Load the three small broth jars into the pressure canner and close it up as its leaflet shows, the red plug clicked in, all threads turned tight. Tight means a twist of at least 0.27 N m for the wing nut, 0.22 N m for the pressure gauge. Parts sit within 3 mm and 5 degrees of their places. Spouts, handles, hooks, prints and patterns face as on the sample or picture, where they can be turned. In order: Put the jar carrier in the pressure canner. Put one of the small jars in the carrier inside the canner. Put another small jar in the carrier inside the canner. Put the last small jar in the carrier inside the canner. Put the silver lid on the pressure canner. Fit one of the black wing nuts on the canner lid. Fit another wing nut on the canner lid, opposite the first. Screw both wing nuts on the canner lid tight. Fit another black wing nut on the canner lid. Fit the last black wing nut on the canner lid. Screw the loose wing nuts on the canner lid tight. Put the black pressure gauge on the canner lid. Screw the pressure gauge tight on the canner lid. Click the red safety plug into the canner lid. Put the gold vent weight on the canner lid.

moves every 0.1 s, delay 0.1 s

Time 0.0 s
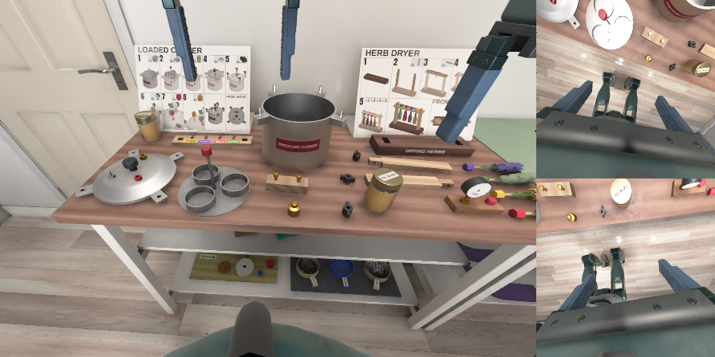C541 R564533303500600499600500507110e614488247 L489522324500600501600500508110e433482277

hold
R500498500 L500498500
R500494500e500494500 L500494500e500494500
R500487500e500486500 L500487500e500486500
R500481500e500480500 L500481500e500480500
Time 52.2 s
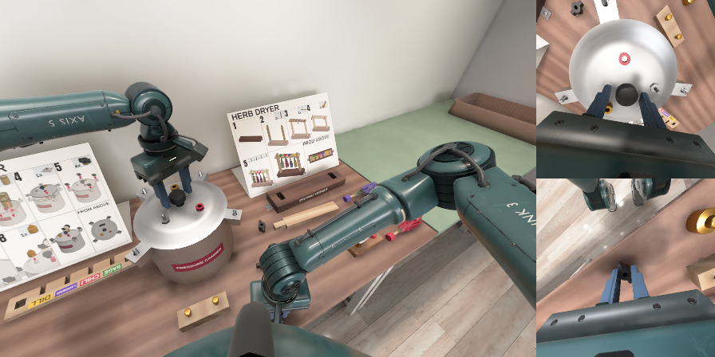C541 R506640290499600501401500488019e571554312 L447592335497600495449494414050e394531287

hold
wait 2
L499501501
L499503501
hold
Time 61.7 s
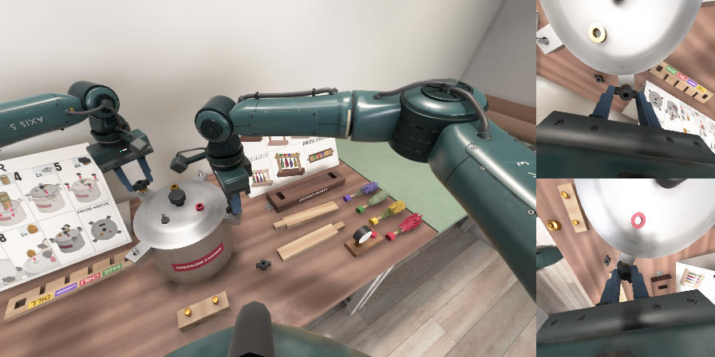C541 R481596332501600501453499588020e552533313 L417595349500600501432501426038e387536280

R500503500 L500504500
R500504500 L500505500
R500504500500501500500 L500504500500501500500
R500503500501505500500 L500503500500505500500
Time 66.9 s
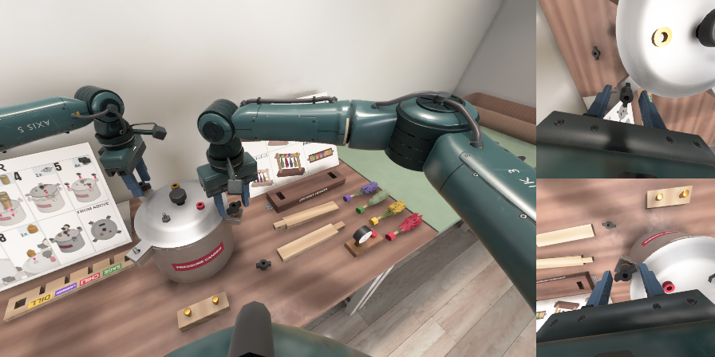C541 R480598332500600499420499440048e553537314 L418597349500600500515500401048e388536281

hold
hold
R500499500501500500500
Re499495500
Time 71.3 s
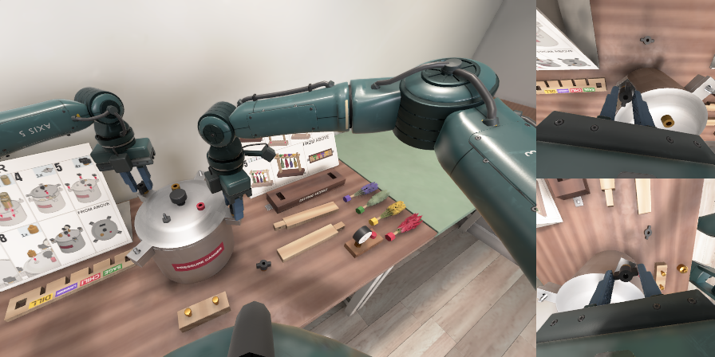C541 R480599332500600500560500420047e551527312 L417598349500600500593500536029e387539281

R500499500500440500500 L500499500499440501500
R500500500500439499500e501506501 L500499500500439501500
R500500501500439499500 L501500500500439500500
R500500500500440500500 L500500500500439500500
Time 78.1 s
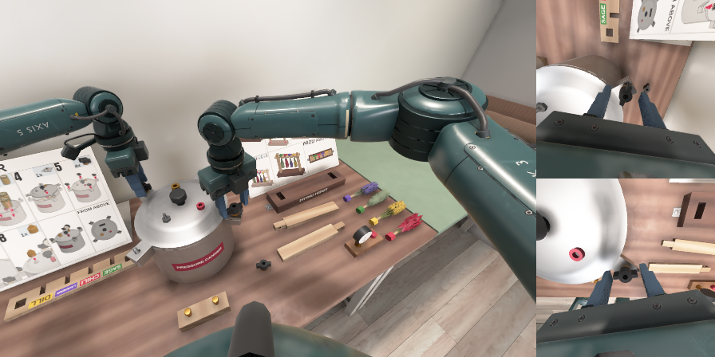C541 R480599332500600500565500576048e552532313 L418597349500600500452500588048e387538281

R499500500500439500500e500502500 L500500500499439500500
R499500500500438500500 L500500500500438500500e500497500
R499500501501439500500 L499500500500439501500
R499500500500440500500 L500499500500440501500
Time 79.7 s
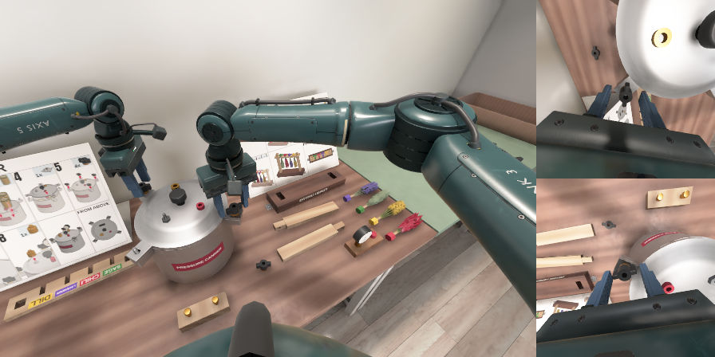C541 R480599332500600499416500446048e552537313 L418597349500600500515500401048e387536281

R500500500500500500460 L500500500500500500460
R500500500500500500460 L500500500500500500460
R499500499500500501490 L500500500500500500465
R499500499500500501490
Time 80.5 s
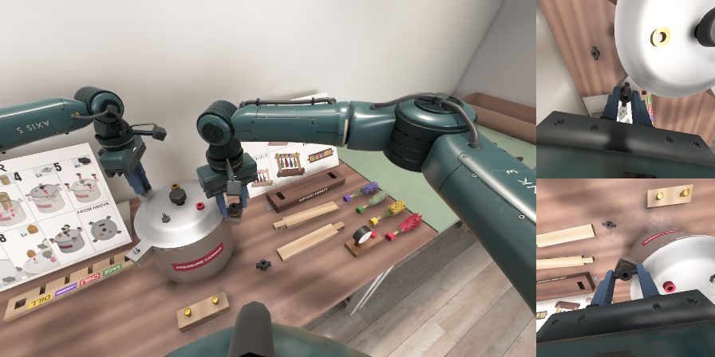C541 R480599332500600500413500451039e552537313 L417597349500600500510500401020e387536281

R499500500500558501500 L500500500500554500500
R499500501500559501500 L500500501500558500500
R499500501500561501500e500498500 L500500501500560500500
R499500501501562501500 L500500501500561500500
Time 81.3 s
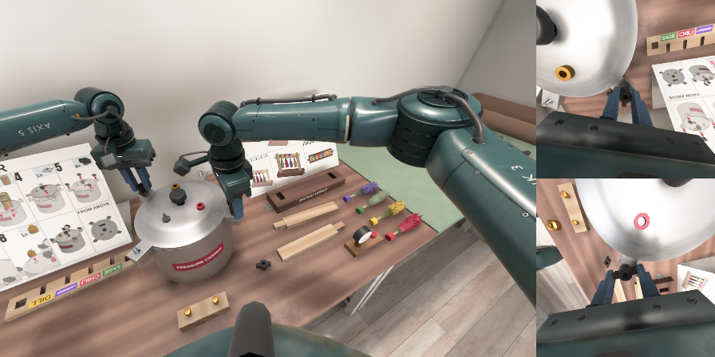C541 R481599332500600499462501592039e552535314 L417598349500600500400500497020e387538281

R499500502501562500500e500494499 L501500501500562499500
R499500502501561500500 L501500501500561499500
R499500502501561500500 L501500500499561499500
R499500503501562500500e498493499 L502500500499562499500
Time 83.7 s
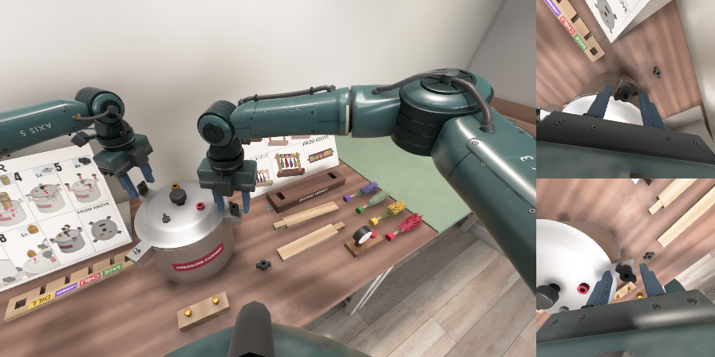C541 R480599332500600500600500502049e551530313 L417598349500600500516500599048e387539281

R500500500500440499500 L500500500500468500500
R499500500500438500500e501502500
R500500500500438500500 L500500500500498500500
R500500501500440500500
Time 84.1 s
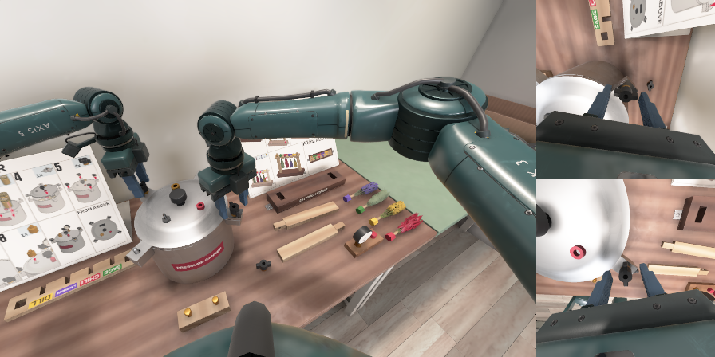C541 R480599332500600500562500579049e552532313 L417598349500600500477500597048e387539281

R500500500500440499500
R499500500500441500500e500501500
R499500500500450500500
R499500500500461500500
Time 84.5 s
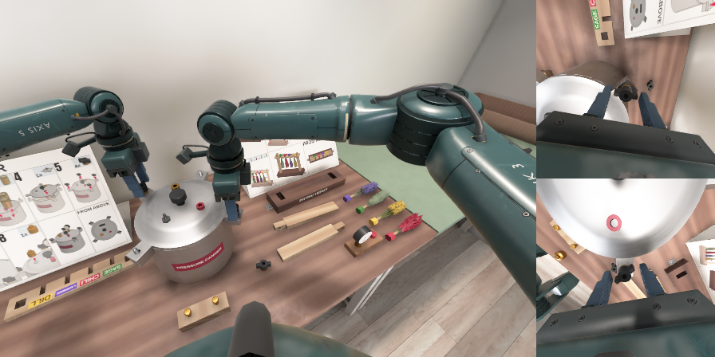C541 R480599332500600500481500598049e552534313 L418597349500600500477500597048e387539281

R500501500500478500500
hold
R500500500
hold
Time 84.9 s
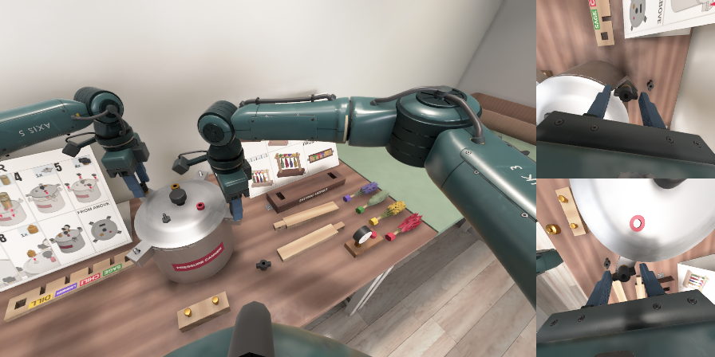C541 R480599332500600500456500590049e552535313 L418598349500600500477500597048e387539281

R500499500500500500460 L500500500500500500460
R500500500500500500460 L500500500500500500460
R500500500500500500460 L500500500500500500460
R499500503501501500460 L500500500500500500490
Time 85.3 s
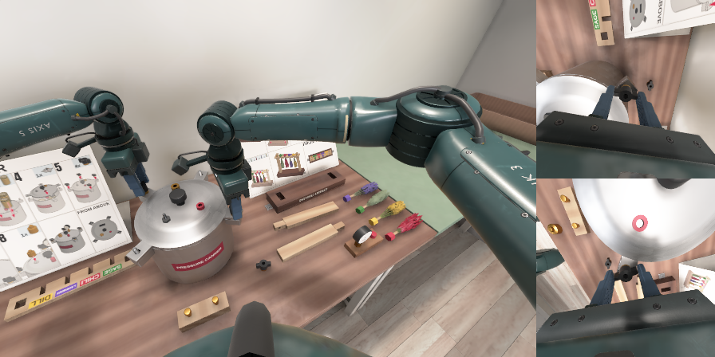C541 R480599332500600499455501590039e552535313 L417598349500600500477500597039e387539281

R499500503501504500500 L500500500500502500490
R499500502501523500500 L500500500500516500490
R500500502501544500500e500496500 L500500500500533500500e501497499
R500500502501557500500 L500500500500547500500
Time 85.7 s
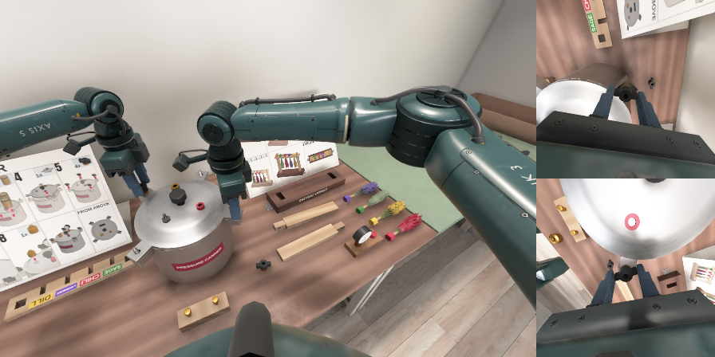C541 R480599332500600499475501597038e552535313 L417598349500600500492500600038e387539281

R500500502501560500500e500493499 L499500500500554500500
R500500502501559500500 L499500499500551499500
R501500502501557500500 L499500499500546499500
R501500501501549500500 L499500500500539499500
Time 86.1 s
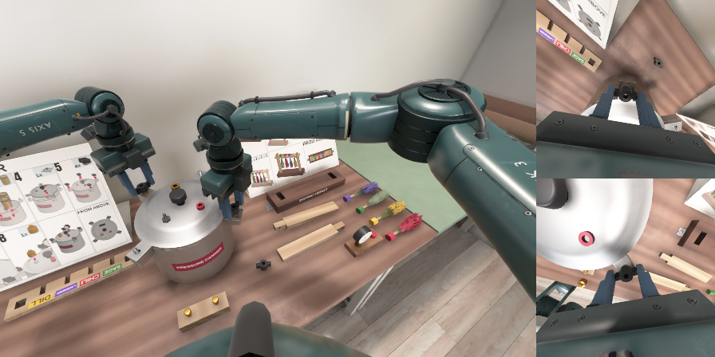C541 R480599332500600500555500584037e552533313 L417597349500600500560500580038e387538281

R501500501500540500500e501494499 L499500500500535499500
R501500500500529500500 L499500500500527499500
R501500500500519500500 L499500500500519499500
R501500500500511500500 L499500500500511499500
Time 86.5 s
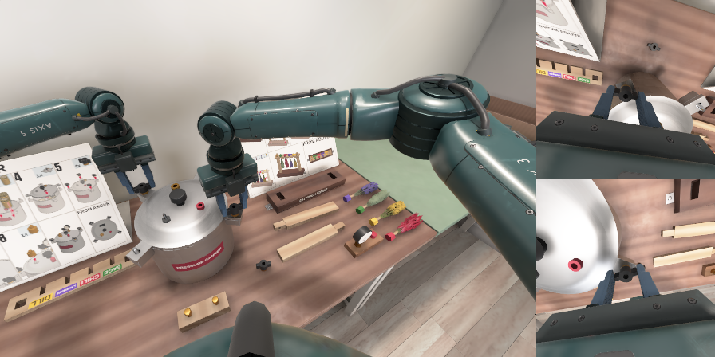C541 R480599332500600500588500547038e552531313 L417598349499600499588501547038e387539281

hold
hold
R501500500500502500513 L499500500500502499513
hold
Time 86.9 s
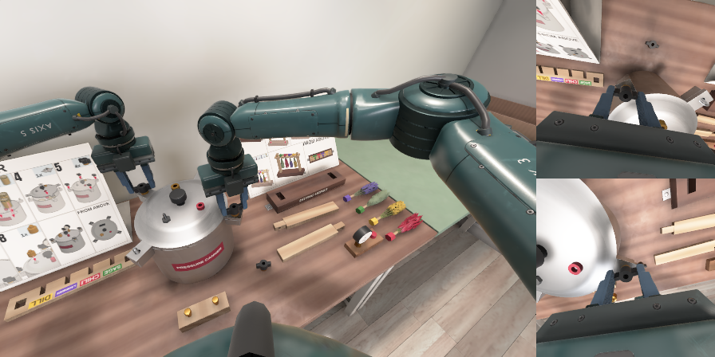C541 R480599332500600500590500543039e552531313 L417598349499600499590501543038e387539281

hold
hold
R499499500 L500500500500500500500
R499492499 L500494500500497500500
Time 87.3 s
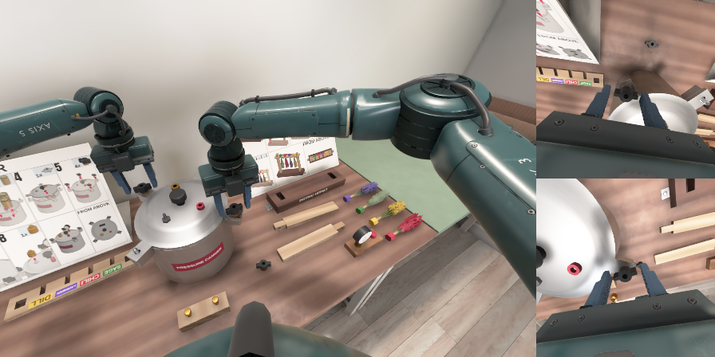C541 R480599332500600500591500541052e552531313 L417598349500600499591500541051e387539281

R500483499500498500500 L500488499500492500500
R504472497500493500500 L499482499500481500500
R507467495500486499500 L498480500500469500500
R511475492500475499500 L498483500500459500500
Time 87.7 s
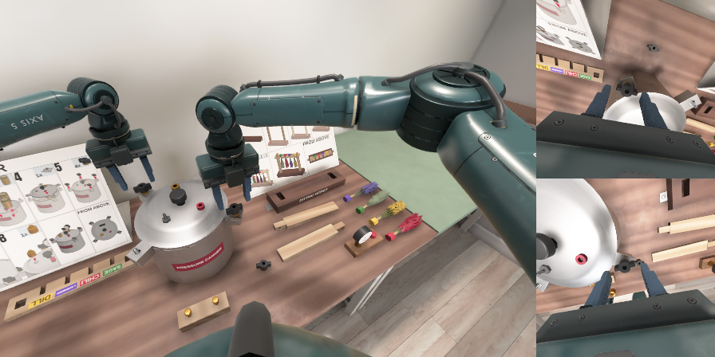C541 R481590331500600500588500547052e553528313 L417592348500600500581500559051e387537281

R515490489500466500500e518495499 L497488500500453501500e500491499
R519511487500460500500e522506501 L497492500500451501500
R520529486500456499500e521515502 L497494501500450500500
R519542486500456499500e519521502 L497496500500450500500
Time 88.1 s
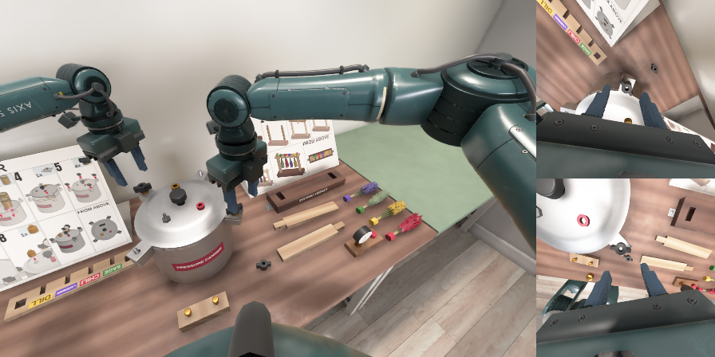C541 R488589327500600501554500584052e560526312 L416587348500600500527500596051e387534280

R518549488500459500488e518523501 L497496500500449500500
R516552489499466500500 L497496500500450500500
R513553491500471500500 L497496500500449500500
R509552493500478500500 L497497500500449500500
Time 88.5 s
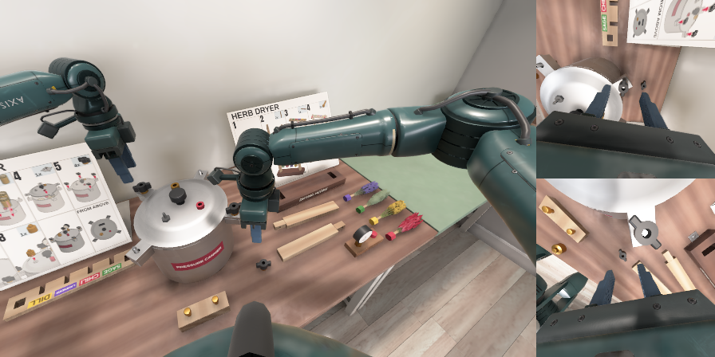C541 R495609321500600500501500600040e567535313 L414585348501600500456500590051e386533279

R506548496500486500500 L497498500499449501500
R504537498500492499500 L496498500499449501500
R502523499 L497498500500450500500e499494498
R501511499500499500500 L497498500501449500500
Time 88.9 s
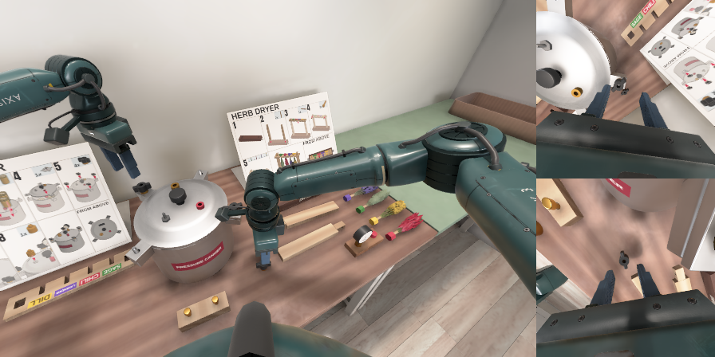C541 R498627320500600500482500598040e568546313 L413584348500600500407500537051e386532279

L497498500500449500497
R500500500 L497498500500449500500
L497498500500450501500
L497499500499450501500
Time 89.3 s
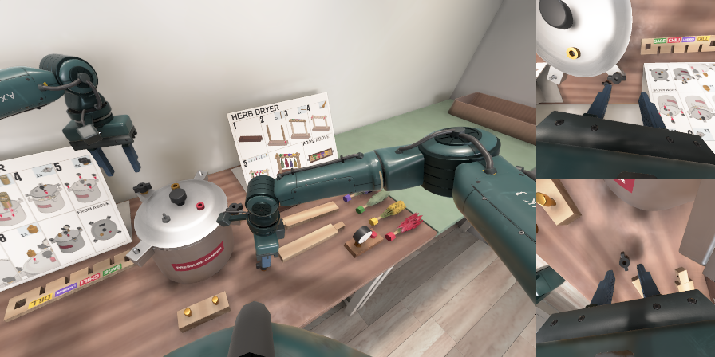C541 R498629319500600500482500598040e568548313 L412583348500600501406501465048e386531278

L497499500499449500500
L497499500500452500500
L497499500500457500500
L498499500500467500500
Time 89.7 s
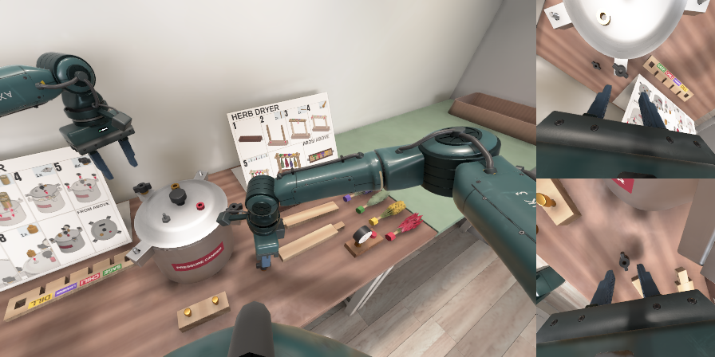C541 R498629320500600500482500598040e568548313 L411583348500600500451500413048e386531278

L499500500500478500500e500496499
L500500500500489501500
hold
L500500500500500500500
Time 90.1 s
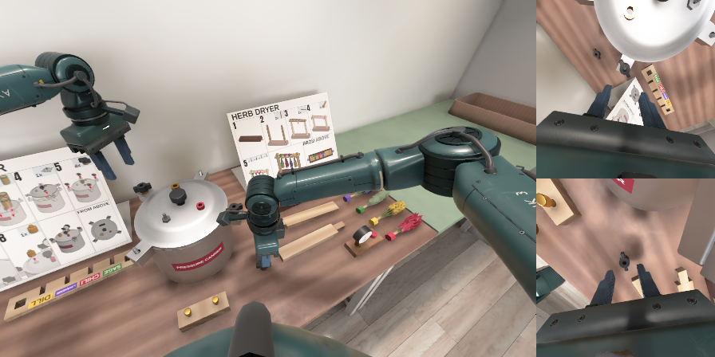C541 R498629320500600500482500598040e568548313 L410583348499600500478500403048e386530278

hold
R500501500
R499504500
R499509499
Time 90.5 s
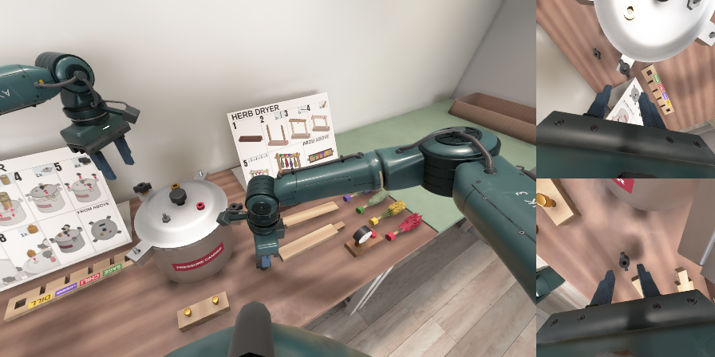C541 R498629320500600500482500598040e568548313 L410583348500600500477500403048e386530278

R499515499
R499519499
R499520499e495510499
R499518500500500500461e496508499
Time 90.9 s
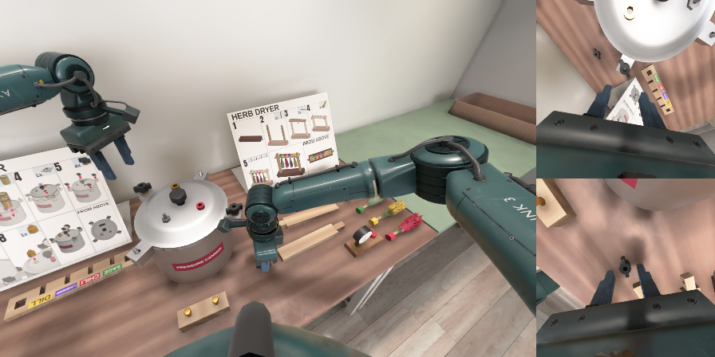C541 R497636319500600500482500598040e567552313 L410583348500600500477500403048e386530278

R500514500e497507499
R500509500e497504500
R500504500
hold
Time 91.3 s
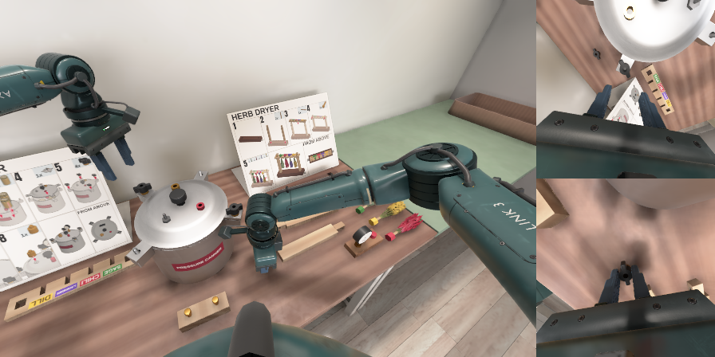C541 R497640319500600500482500598021e565554312 L410583348500600500477500403048e386530278

hold
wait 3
R500494500
R501484500
R502467503
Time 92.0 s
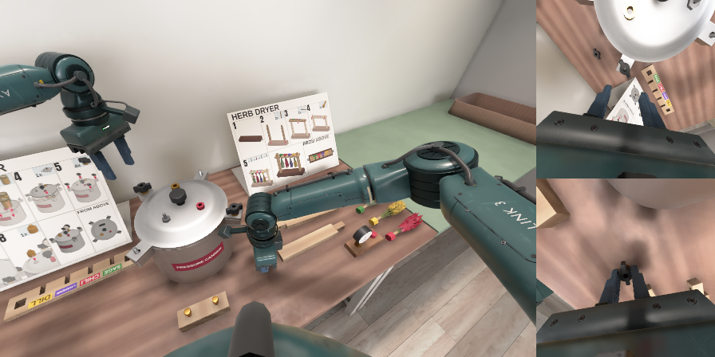C541 R497639319500600500482500598021e565554312 L410583348500600500477500403048e386530278

R505455505
R510449511
R515452517500499500500e518471498 Le500499500
R523463526500498500500e520476496
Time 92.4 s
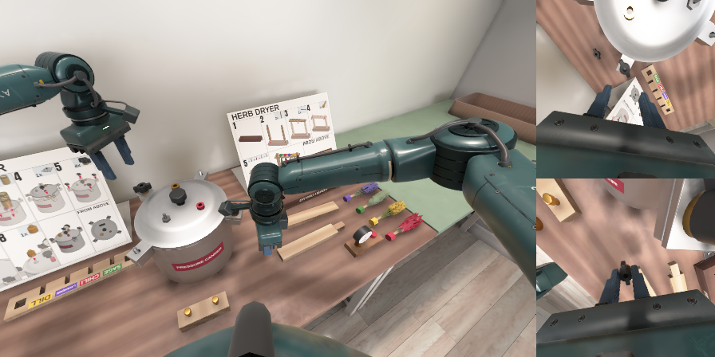C541 R500620323500600500482500598021e570545313 L410583348500600500477500403048e386530278

R528478532500497500500
R528499533500497500500
R524514528
R515521518500499499500
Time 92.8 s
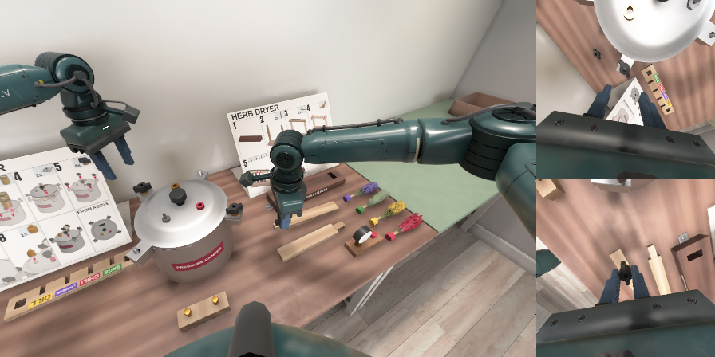C541 R511614335500600500478500597021e578539311 L410583348500600500477500403048e386530278

R507518509
R502511503
hold
hold
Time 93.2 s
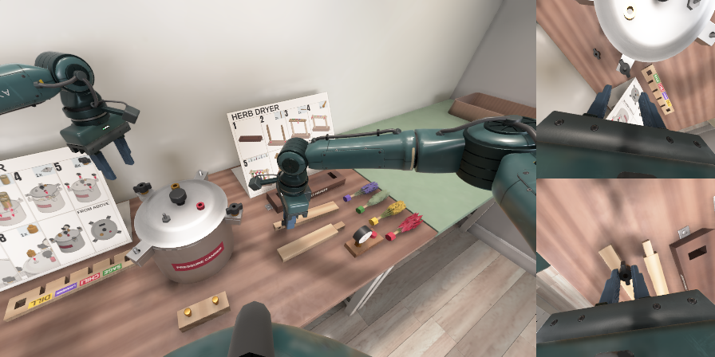C541 R514620339500600500477500597021e580543311 L410583348500600500477500403048e386530278

hold
B501498498
B505492492
B510484483
R502501501 B514475475
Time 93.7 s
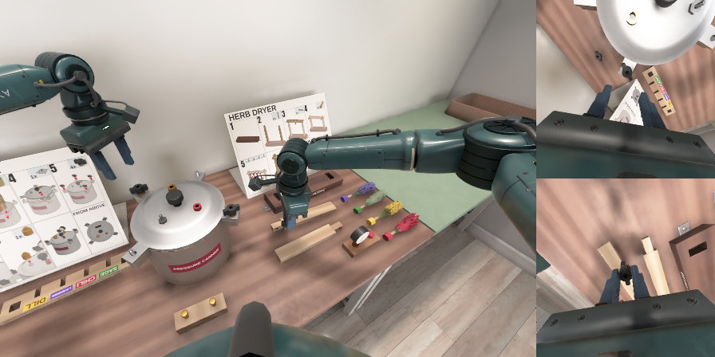C541 R514620339501600500477500597021e579543311 L410583349500600501477501403048e385530277

B516470471
B517469469
B516471470
B514476475
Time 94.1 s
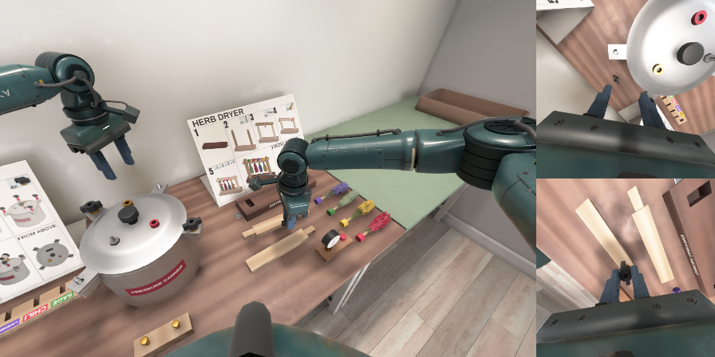C541 R514620339500600500477500597021e577543311 L410583348500600500477500403048e383530276

B510483483
B505492492
hold
hold
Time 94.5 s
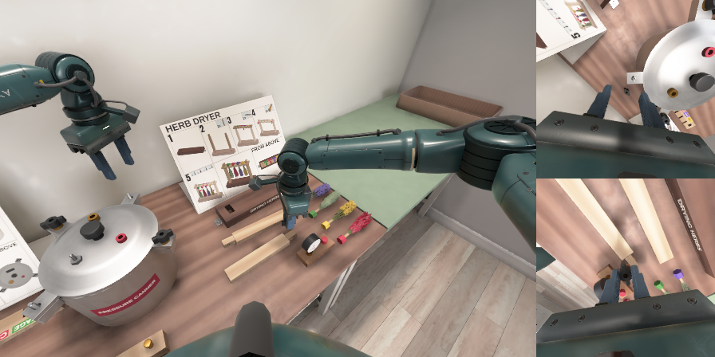C541 R513621339500600500477500597021e579543310 L410583348499600500477500403048e385530278

hold
hold
hold
hold
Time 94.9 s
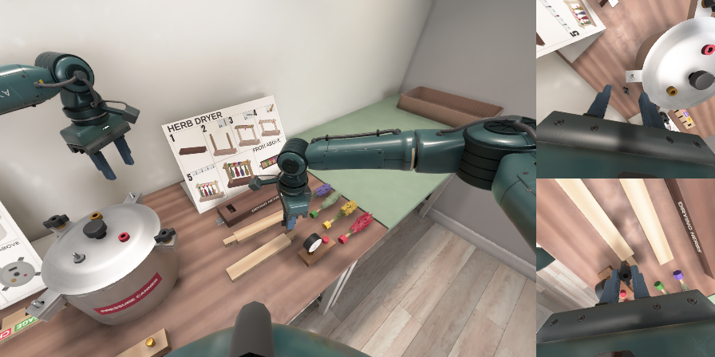C541 R514620339500600500477500597021e579543311 L410583348500600500477500403048e385530278

hold
R501493501 L494505500
R504485504 L487512500
R508473509 L476523500
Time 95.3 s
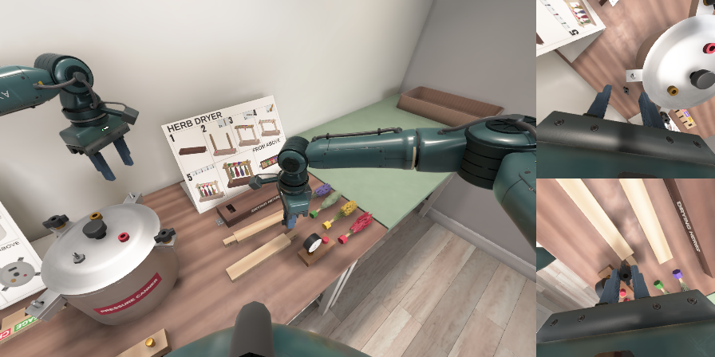C541 R514619339500600500477500597021e580543311 L409584348500600500477500403048e385530278

R513466515 L468532501
R519461522 L463540501
R522461526 L463544501
R524460528e506480496 L466548500
